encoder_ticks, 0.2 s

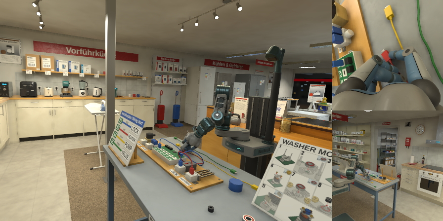R joints 15 -53 32 114 47 36 -102, 588 -19 19, 24 -57 -79, -30 73 -62, 0, tips 0 24 126, 17 0 155, 0 -18 91, -17 0 155. Torso joints 554. Base. Camera 1295 1003 467, -47 -87 -15, -88 47 5
2215,1444,2408,3344,2585,2456,886,0,0,24,126,17,0,155,0,-18,91,-17,0,155,554,0,0,2048

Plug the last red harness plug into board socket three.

2212,1447,2394,3339,2595,2467,869,0,0,28,121,-2,0,144,0,-22,93,2,0,144,554,0,0,2048
